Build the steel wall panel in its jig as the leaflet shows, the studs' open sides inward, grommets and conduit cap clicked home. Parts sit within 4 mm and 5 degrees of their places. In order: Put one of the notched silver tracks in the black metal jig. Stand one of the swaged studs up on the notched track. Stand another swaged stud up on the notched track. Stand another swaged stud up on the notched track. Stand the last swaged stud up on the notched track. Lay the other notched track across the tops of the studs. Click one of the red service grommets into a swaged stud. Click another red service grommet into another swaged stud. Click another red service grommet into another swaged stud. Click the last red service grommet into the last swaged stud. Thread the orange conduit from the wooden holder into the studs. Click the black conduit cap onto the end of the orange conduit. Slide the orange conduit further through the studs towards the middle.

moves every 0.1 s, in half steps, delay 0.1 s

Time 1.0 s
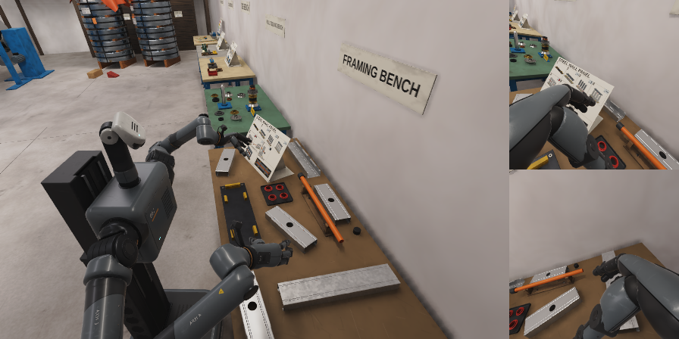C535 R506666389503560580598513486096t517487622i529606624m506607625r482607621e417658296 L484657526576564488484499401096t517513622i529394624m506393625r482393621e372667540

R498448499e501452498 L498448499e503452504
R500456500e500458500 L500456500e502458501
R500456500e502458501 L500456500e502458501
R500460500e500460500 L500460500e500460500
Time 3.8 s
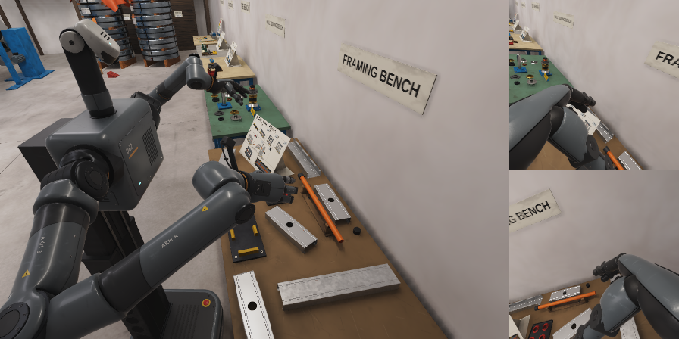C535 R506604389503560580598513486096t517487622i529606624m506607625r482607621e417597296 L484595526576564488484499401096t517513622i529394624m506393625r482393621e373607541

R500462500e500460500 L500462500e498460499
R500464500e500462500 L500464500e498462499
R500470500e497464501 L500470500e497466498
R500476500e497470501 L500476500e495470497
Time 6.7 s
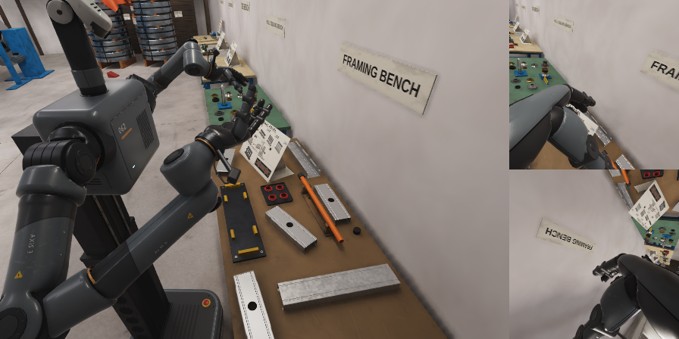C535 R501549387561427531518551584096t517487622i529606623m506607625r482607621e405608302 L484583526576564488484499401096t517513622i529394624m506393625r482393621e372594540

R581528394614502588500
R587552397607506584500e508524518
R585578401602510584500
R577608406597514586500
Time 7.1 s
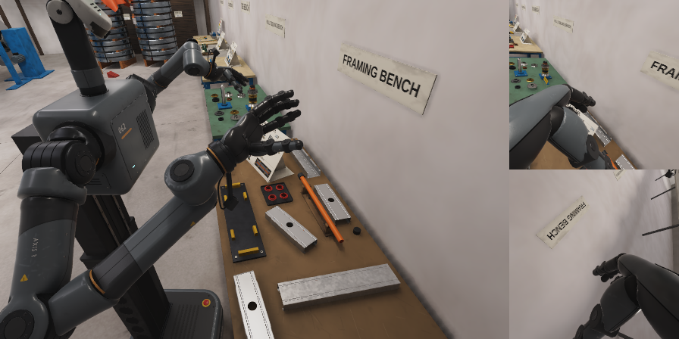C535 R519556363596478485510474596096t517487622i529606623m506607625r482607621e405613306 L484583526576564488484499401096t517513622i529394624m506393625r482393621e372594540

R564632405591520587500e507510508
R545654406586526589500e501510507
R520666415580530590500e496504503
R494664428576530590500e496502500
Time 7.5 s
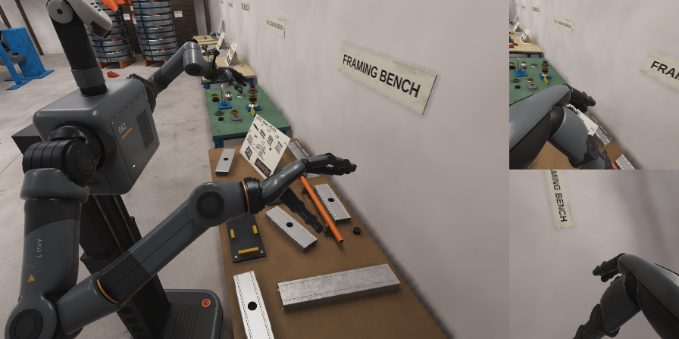C535 R532587342583552483552437558096t517487622i529606623m506607625r482607621e406615307 L484583526576564488484499401096t517513622i529394624m506393625r482393621e371594540

R473652446570530584500e494500499
R458634465566528580500e495498497
R444614481560526577500e497498498
R438594493554522571500e497498498
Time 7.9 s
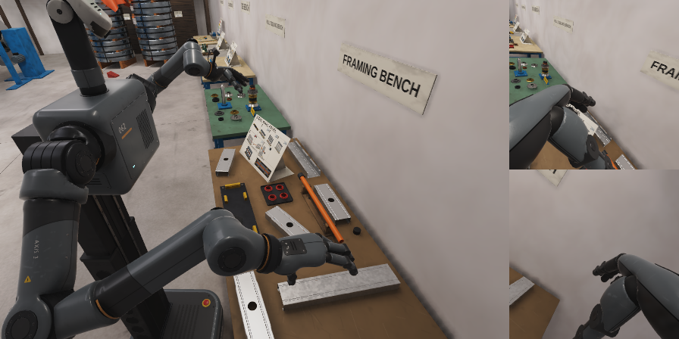C535 R526622331533594512593466512096t517487622i529606623m506607625r482607621e404615307 L484583526576564488484499401096t517513622i529394624m506393625r482393621e372594540

R436574501548518566500
R437558506542514560500
R441542508536512554500
R446528511531510547500
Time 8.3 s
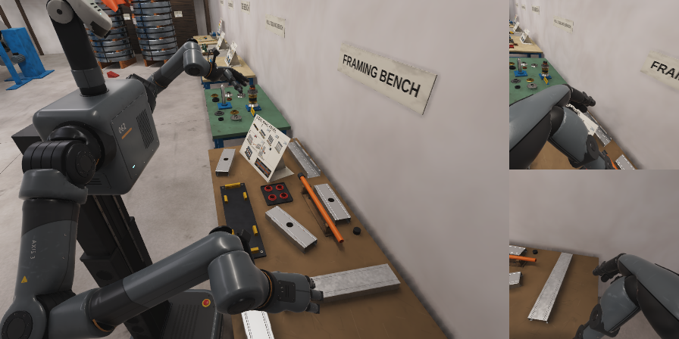C535 R510639333490588547599514493096t517487622i529606623m506607625r482607621e403615307 L484583526576564488484499401096t517513622i529394624m506393625r482393621e372594540

R455518512526508540500
R463510509523506533500
R471506507518504526500
R479504504511500517500
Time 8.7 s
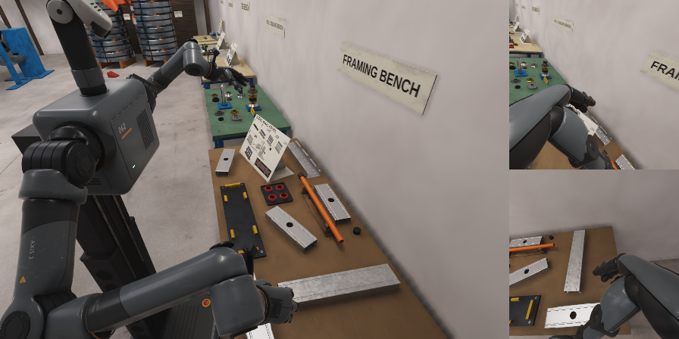C535 R499643336470569565589545493096t517487622i529606623m506607625r482607621e403615307 L484583526576564488484499401096t517513622i529394624m506393625r482393621e372594540

R487502502506500510500
R495500502503500504500
hold
hold
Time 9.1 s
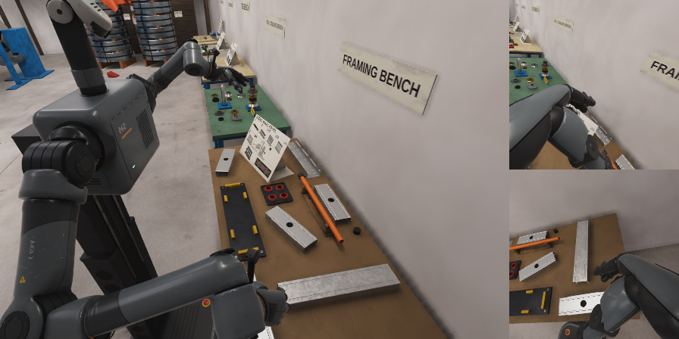C535 R496643337464562569584553496096t517487622i529606623m506607625r482607621e403615307 L484583526576564488485499401096t517513622i529394624m506393625r482393621e372594540

R500500500500500500500
L501500498
L504502493496502500500
L506504485489504496500
L510504478482506495500e500502500
L514506467476508494500e501496503
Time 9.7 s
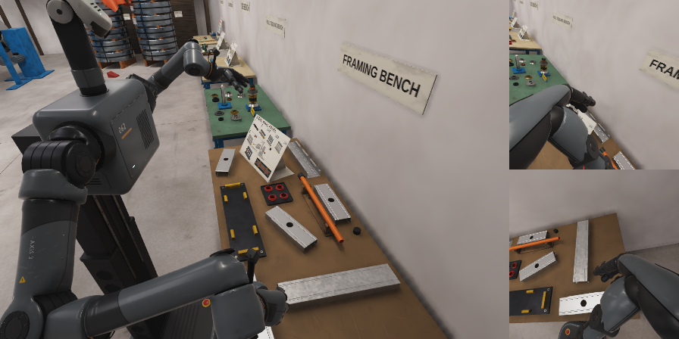C535 R496643337464562570584553496096t517487622i529606623m506607625r482607621e403615307 L485584525576563484483496402096t517513622i529394623m506393625r482393621e372595540

L517508457468510492500e502500501
L517506448457512490500e503504499
L519500442449512490500e504504500
L518494435441510488500e507504499
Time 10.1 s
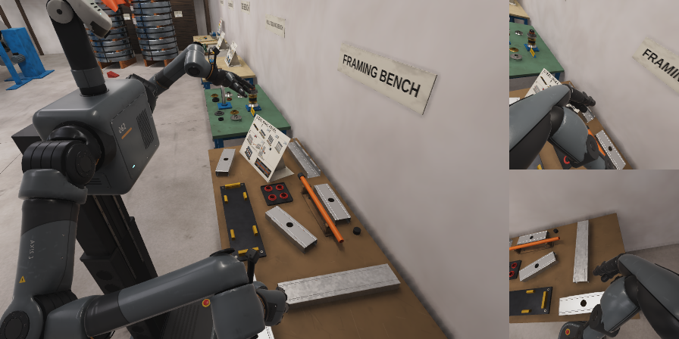C535 R496643337464562570584553496096t517487622i529606623m506607625r482607621e403615307 L488585515578552465475474407096t517513622i529394623m506393625r482393621e373594541

L517488427431510489500e506504501
L517478425421508490500e508504502
L515466424409506491500e507506499
L513454427398504494500e507506499
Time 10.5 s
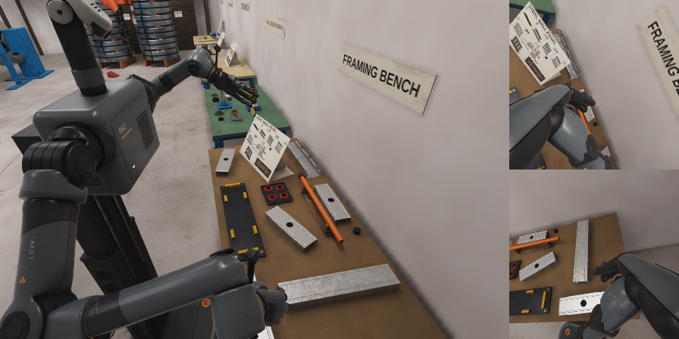C535 R496643337464562569584553496096t517487622i529606623m506607625r482607621e403615307 L492581499578521440466434433096t517513622i529394623m506393625r482393621e374595541

L512442441388500500500e506506501
L514434455377498507500e508506502
L516432475369496514500e509506500
L521436500359492523500e508510498
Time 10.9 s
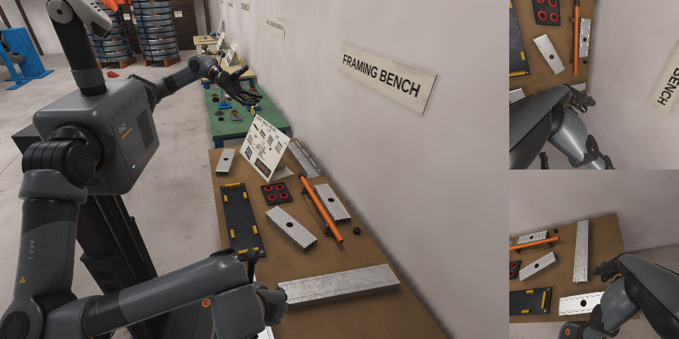C535 R496643337464562569584553496096t517487622i529606623m506607625r482607621e403615307 L495567485578471445467406504096t517513622i529394623m506393625r482393621e377595542

L529446525353490531500e507508499
L539462549347488537500e509508500
L548486570344486542500e510508499
R500498500 L554514585344484546500
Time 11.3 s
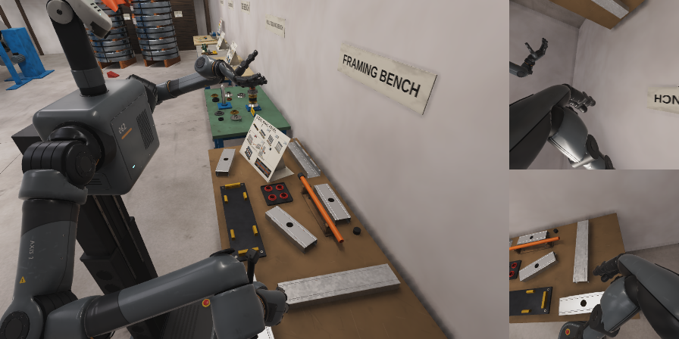C535 R496643337464562570584553496096t517487622i529606623m506607625r482607621e403616307 L502555492590456497480454587096t517513622i529394623m506393625r482393621e379596542

L555544595347480550500
L551564590357478547500
L543576579376480543500
L536576563398484540500e511498504
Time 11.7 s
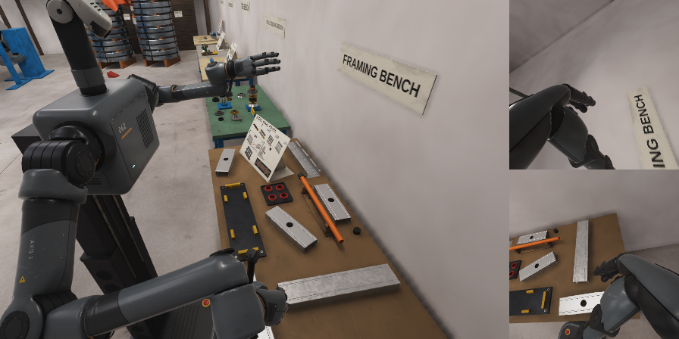C535 R496643337464562569584553496096t517487622i529606623m506607625r482607621e403615307 L514565512594513532466550580096t517513622i529394623m506393625r482393621e381597542

L529568546418488537500e515492506
L525562532432492536500e515494506
L521562521438494534500e515492506
L517564511440496533500e515492506
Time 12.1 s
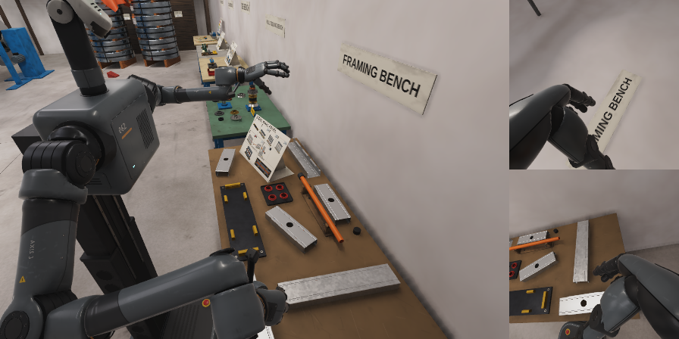C535 R496643337464562569585553496096t517487622i529606623m506607625r482607621e403615307 L520582522581556517442575532096t517513622i529394623m506393625r482393621e384596543

L513564505445496533500e515492506
L510568503446496536500e516496504
L503576506448492540500e518504501
L499592511449486547500e520516497
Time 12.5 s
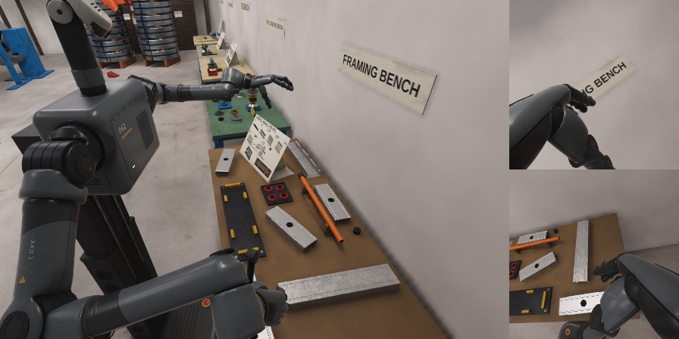C535 R496643337464562570584553496096t517487622i529606623m506607625r482607621e403615307 L523597523563577490423563499096t517513622i529394623m506393625r482393621e387595544

L493608512451484555500e527530492
L485610503456486558500e530540487
L479602488465492556500e532542483
L474586472469498552500e534538484
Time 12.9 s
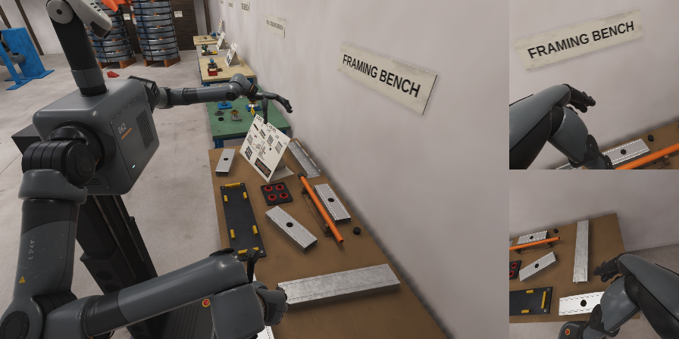C535 R496643337464562569585553496096t517487622i529606623m506607625r482607621e403615307 L520620524532588464407524473096t517513622i529394623m506393625r482393621e393601543

L469572460471504548500e534534484
L467560452475510545500e535532483
L469546449478514540500e534526484
L471536450478514536500e531522485
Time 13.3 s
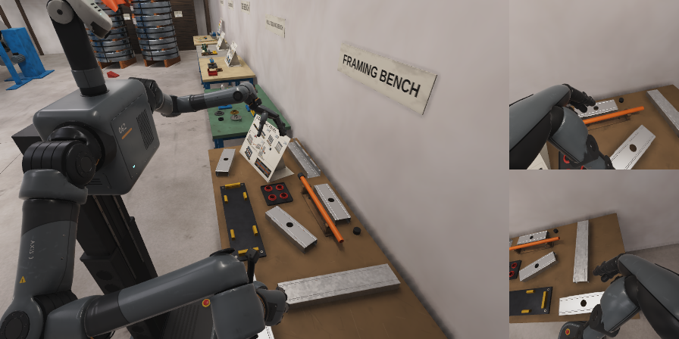C535 R496643337464562569584553496096t517487622i529606623m506607625r482607621e403615307 L513636515499583445405482475096t517513622i529394623m506393625r482393621e400609539

L472526452481516531500e528518486
L473520458483516527500e526516487
L477512462486514522500e523514488
L481508469490512517500e519510490
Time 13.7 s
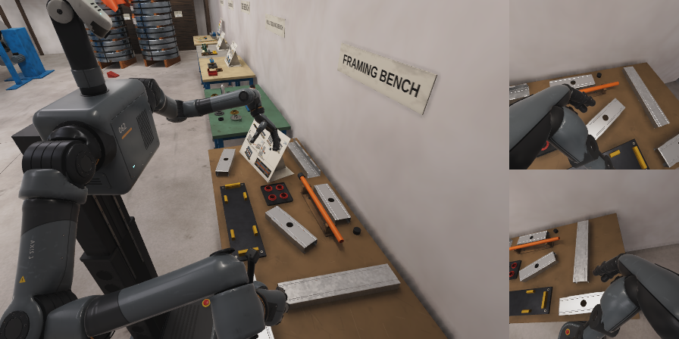C535 R496643337464562569584553496096t517487622i529606623m506607625r482607621e403615307 L505642504473571435410457490096t517513622i529394623m506393625r482393621e406613536

L484504475492512514500e516506493
L488502484492508510500e510506494
L494500490495504504500
hold
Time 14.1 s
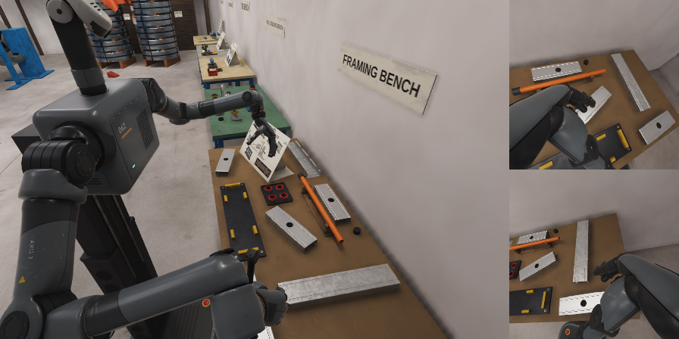C535 R496643337464562570584553496096t517487622i529606623m506607625r482607621e403615307 L501643498461563433415447500096t517513622i529394623m506393625r482393621e409615534

hold
hold
B500500501
B501500506
B501500513
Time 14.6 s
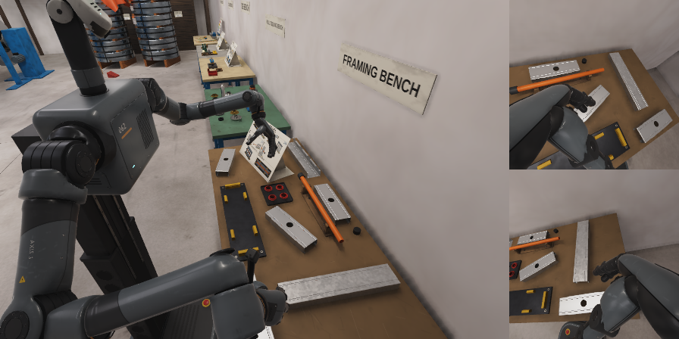C535 R496643337464562569584553496096t517487622i529606623m506607625r482607621e403615307 L501643498460562433415447501096t517513622i529394623m506393625r482393621e409615534

B502500522
R501500503 L498500503 B502500529
B503500536
B504500542
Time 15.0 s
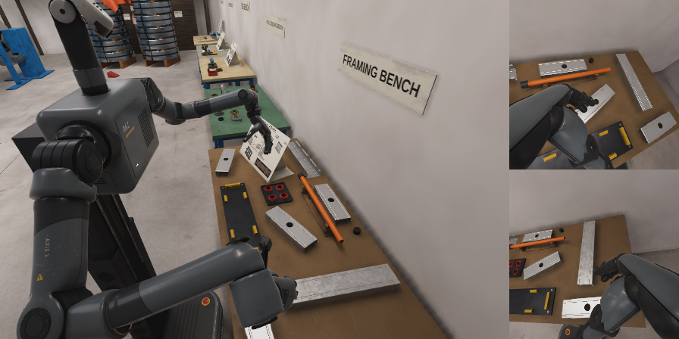C535 R502643345459562567585553502096t517487622i529606623m506607625r482607621e410615309 L496643506465562430415447495096t517513622i529394623m506393625r482393621e403615535

R501500503 B504500548
B504500553
L499500502 B505500559
R499498502 B506500564
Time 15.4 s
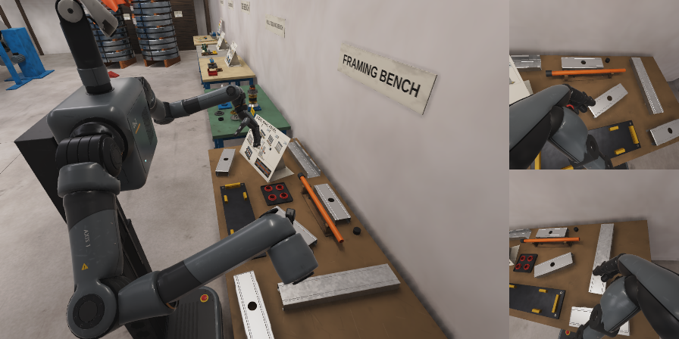C535 R514643364450562560583553514096t517487622i529606623m506607625r482607621e427615314 L484643523476562426417447483096t517513622i529394623m506393625r482393621e389615537

B506500569
B506500573
B507501577
B507501580
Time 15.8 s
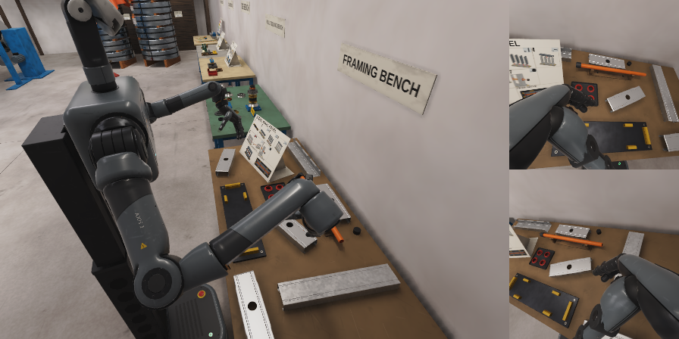C535 R526643394438562548579553531096t517487622i529606623m506607625r482607621e450615326 L463643542492562422423447466096t517513622i529394623m506393625r482393621e368615537

B507501582
L497500501 B507501583
B507501584
B508501585
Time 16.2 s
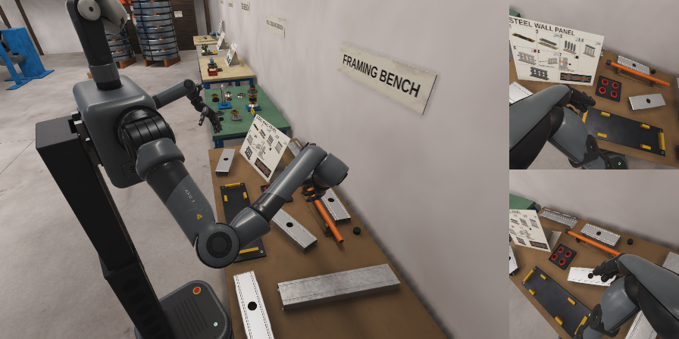C535 R531643431428562532568553550096t517487622i529606623m506607625r482607621e475615346 L433643559511562422433447448096t517513622i529394623m506393625r482393621e343615530

B508501585
B507501584
B507501583
B507501580
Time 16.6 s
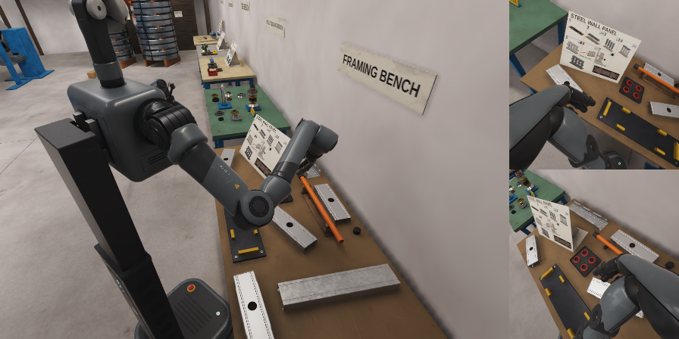C535 R527643469423562512554553565096t517487622i529606623m506607625r482607621e494615373 L400643569530562428449447433096t517513622i529394623m506393625r482393621e320615518

B507501577
B506501574
R500500500 B506501569
L503500499 B505501565
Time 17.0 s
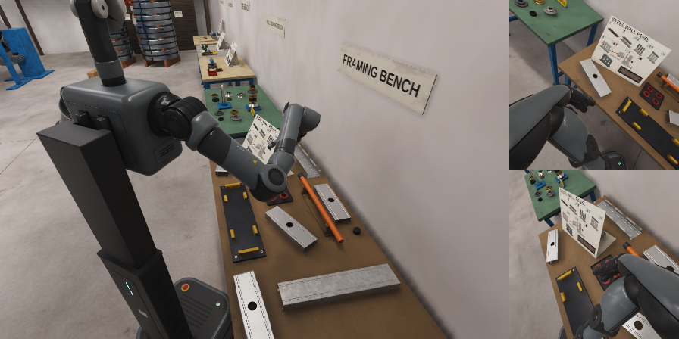C535 R515643502422562494537553576096t517487622i529606623m506607625r482607621e505615401 L368643569546562437466447423096t517513622i529394623m506393625r482393621e302615501

B505501560
B505501555
R501500498 B504501549
R501500498 B503501542
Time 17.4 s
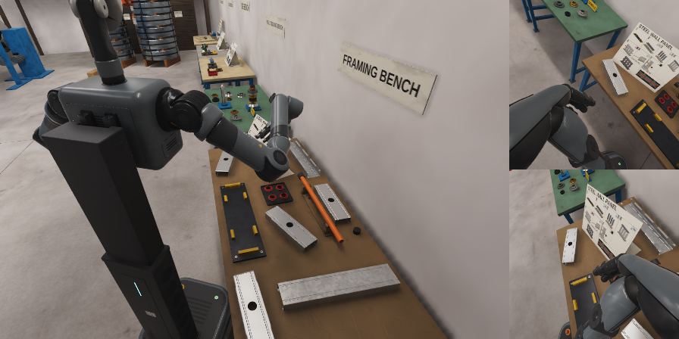C535 R501643525424562481523553581096t517487622i529606623m506607625r482607621e509615425 L345643565557562446480447418096t517513622i529394623m506393625r482393621e291615485

B503501536
B503501530
L503498499 B502500522
R503500499 B501500515
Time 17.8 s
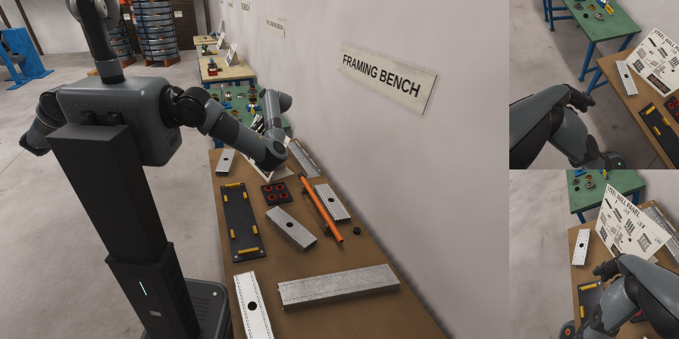C535 R491643536427562473515553583096t517487622i529606623m506607625r482607621e509615439 L331643561562562452489447416096t517513622i529394623m506393625r482393621e286615475

R504500497 L503500502 B500500508
B502500503
B509500500
L500500500 B519500499
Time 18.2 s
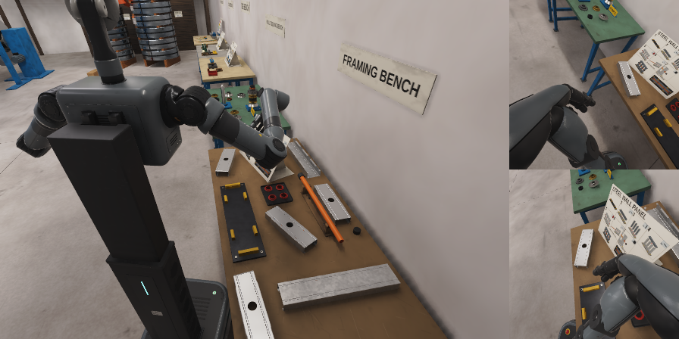C535 R489643539427562471513553584096t517487622i529606623m506607625r482607621e509615443 L329643560563562454490447416096t517513622i529394623m506393625r482393621e285615472

B528500498
B537500496
B546500496
B553500496
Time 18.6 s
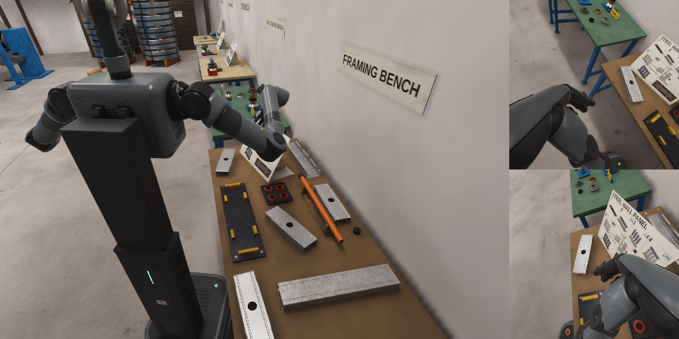C535 R490643552427563471513553584096t517487622i529606623m506607625r482607621e510615455 L330643573563562454491447416096t517513622i529394623m506393625r482393621e286615483

B559500497
B563500497
B566500497
B568499497
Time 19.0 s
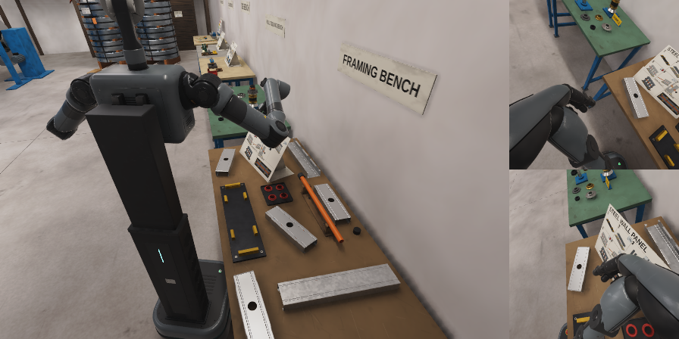C535 R494643578427562471513553584096t517487622i529606623m506607625r482607621e514615479 L334643599563562454490447416096t517513622i529394623m506393625r482393621e289615508

B568499497
B567499499
B563500501
B560500501
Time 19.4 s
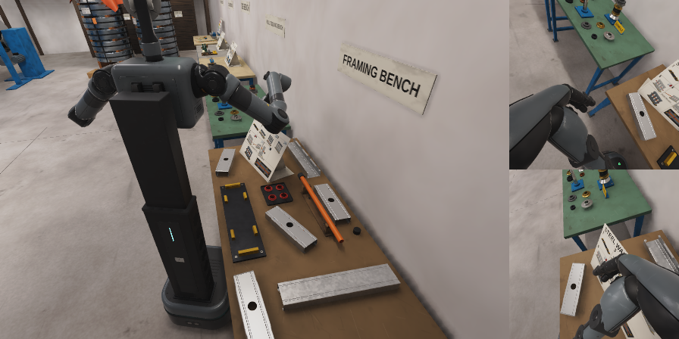C535 R499644607427562472513553583096t517487622i529606623m506607625r482607621e518615507 L339643629563562453490447416096t517513622i529394623m506393625r482393621e293615538

B554500500
B548500499
B539500499
B530500499
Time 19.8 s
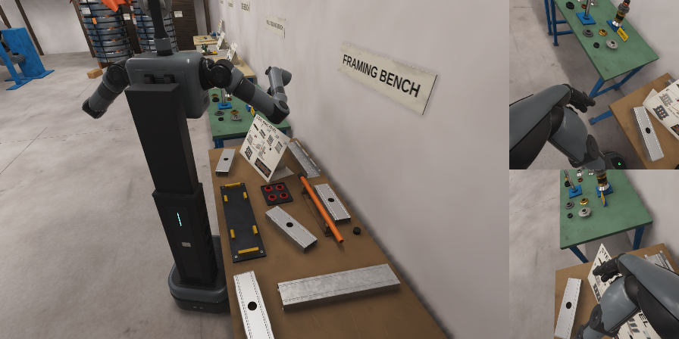C535 R502644630427562472513554583096t517487622i529606623m506607625r482607621e521615531 L342643652563562453490447416096t517513622i529394623m506393625r482393621e297615562

L499496493500500500500 B521500500
B512500500
B503500499
B500500496
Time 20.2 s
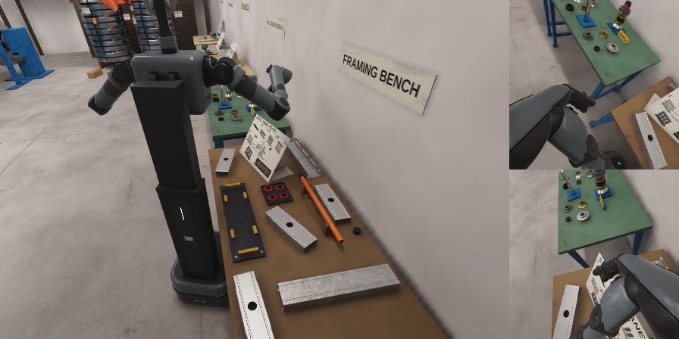C535 R504644637427562472513554583096t517487622i529606623m506607625r482607621e522615541 L344643660562562452490446416096t517513622i529394623m506393625r482393621e298615572

B500500491
B501500484
B502500477
R503502502 L504502505 B503499471
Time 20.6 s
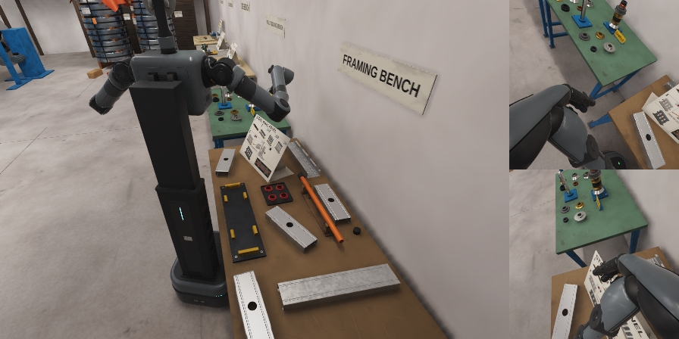C535 R507643633426563475517553583096t517487622i529606623m506607625r482607621e523615538 L348643661561562451487447416096t517513622i529394623m506393625r482393621e299615575

B503499466
B503499461
B503499456
L501498498 B504499451
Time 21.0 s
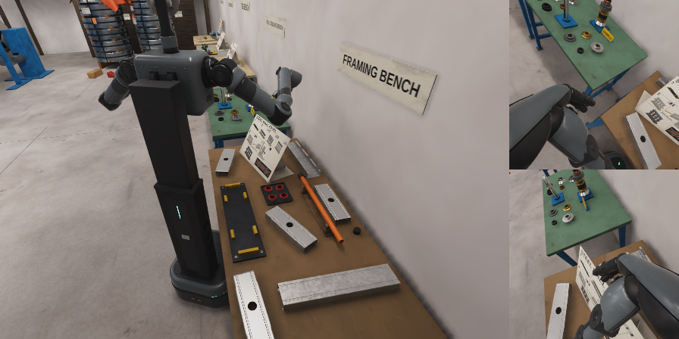C535 R518643623424562483525553581096t517487622i529606623m506607625r482607621e523615527 L363643669555562444478446418096t517513622i529394623m506393625r482393621e305615587

B505499446
B505499443
B505499438
R501500498 B506499434
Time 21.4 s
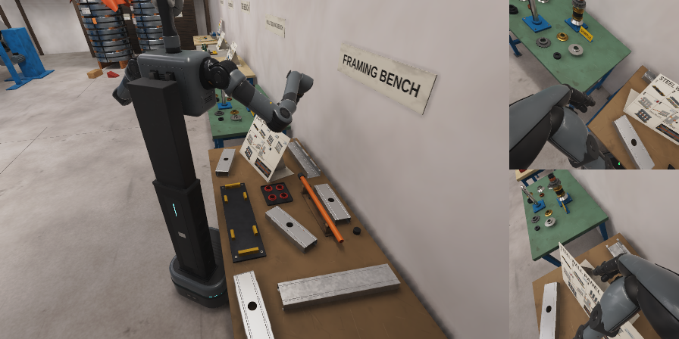C535 R532643605422562496538553575096t517487622i529606623m506607625r482607621e521615511 L387643676545562436464446423096t517513622i529394623m506393625r482393621e315615605

B506499431
B506499428
R501500498 L501500498 B506499425
B506499421
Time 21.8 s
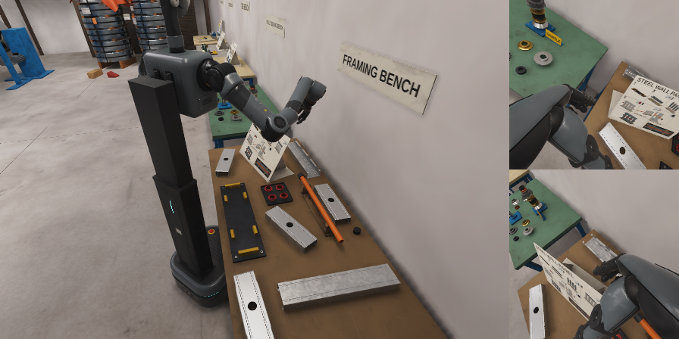C535 R546643579423562512554553565096t517487622i529606623m506607625r482607621e515615490 L419643680530562428449447433096t517513622i529394623m506393625r482393621e333615625

B507499419
B507499418
B507499416
B507499416
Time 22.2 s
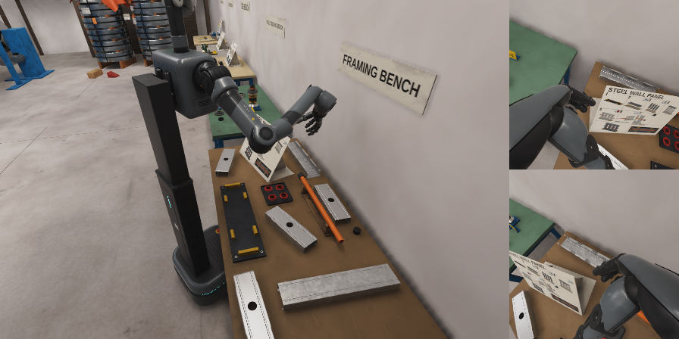C535 R554643547428562531568553550096t517487622i529606623m506607625r482607621e503615468 L456643675512562422434446447096t517513622i529394623m506393625r482393621e359615643

B507499414
B507499415
B507499415
B507499415
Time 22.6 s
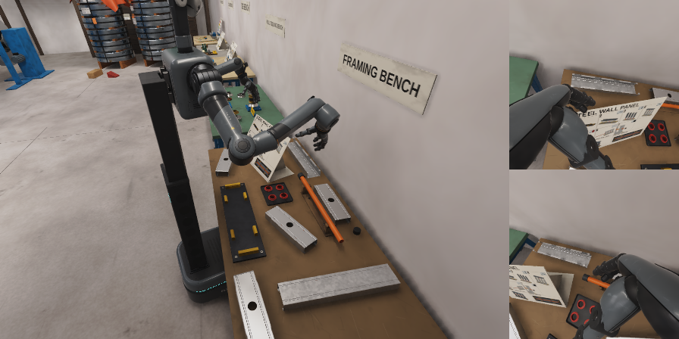C535 R554643511439562548579553531096t517487622i529606623m506607625r482607621e484615448 L492643660491562422423446466096t517513622i529394623m506393625r482393621e390615654

B506498415
B506498417
B506498419
B506498422
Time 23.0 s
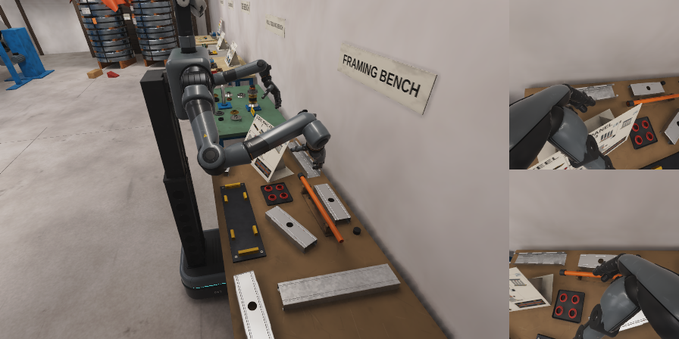C535 R545643477453562562584553510096t517487622i529606623m506607625r482607621e461615434 L523643637472562427417446487096t517513622i529394623m506393625r482393621e423615657

B506498424
B506498427
B506498430
B505498433
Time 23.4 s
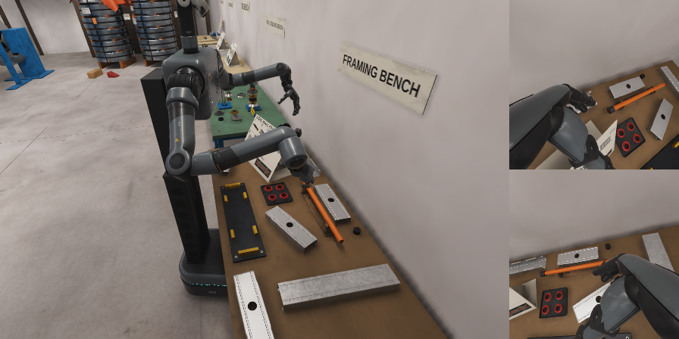C535 R530643450468562572584553491096t517487622i529606623m506607625r482607621e438615427 L545643611456562435416446506096t517513622i529394623m506393625r482393621e453615653

B505498437
B504498441
B504498446
B503498450
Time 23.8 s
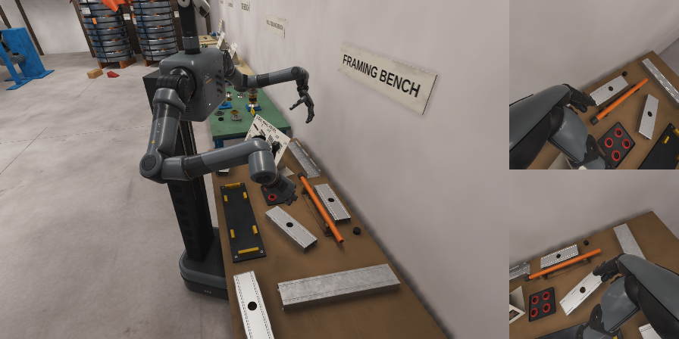C535 R513643430482562576581553475096t517487622i529606623m506607625r482607621e418615425 L558643585444562445418446522096t517513622i529394623m506393625r482393621e476615644

B503498454
R501500503 L499500502 B503498459
B503498464
B502498470
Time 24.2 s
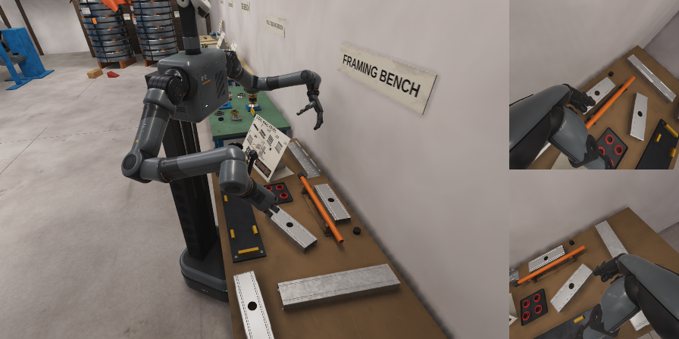C535 R499643419493562578577553464096t517487622i529606623m506607625r482607621e403615427 L565643566437562453422446533096t517513622i529394623m506393625r482393621e492615635

L501500503 B501498475
B501498480
B501498485
R502498501 L499500502 B501498491
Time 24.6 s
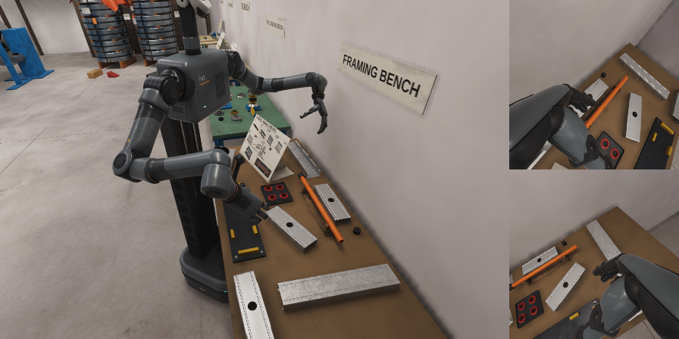C535 R491643414498562578574553459096t517487622i529606623m506607625r482607621e395615428 L567643557434562457425447538096t517513622i529394623m506393625r482393621e499615629

hold
R502500501
hold
hold
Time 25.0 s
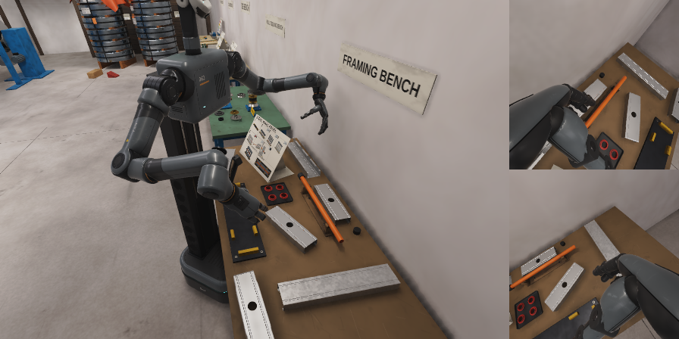C535 R490643413499562578574553458096t517487622i529606623m506607625r482607621e394615428 L567643555434562458425447539096t517513622i529394623m506393625r482393621e501615628

hold
hold
hold
Li500499500 B500500500
Lt500505498i501494497m500497498r500499500
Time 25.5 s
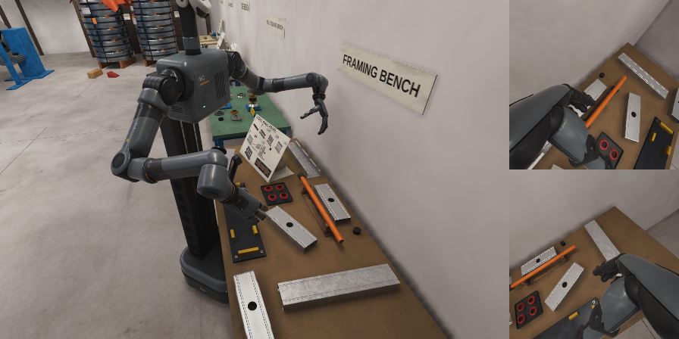C535 R490643413499562578574553458096t517487622i529606623m506607625r482607621e394615428 L567643555434562458425447539096t517513622i529394623m506393625r482393621e501615628

Lt500514493i502486492m500489494r499493496
Lt500520488i502480487m500483489r498485491
Lt500519487i502481487m500483488r498483488
Lt500512490i502487488r498484487
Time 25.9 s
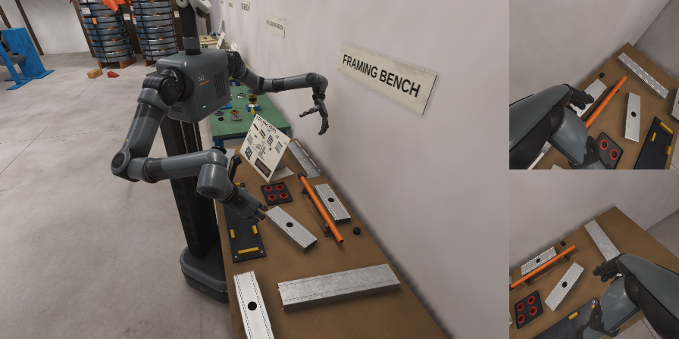C535 R490643413499562578574553458096t517487622i529606623m506607625r482607621e394615429 L567643555434562458425447539096t517525616i530383618m506383619r481386617e501615628

Lm500492493
Lr499494495
Lm500497497
L499500502
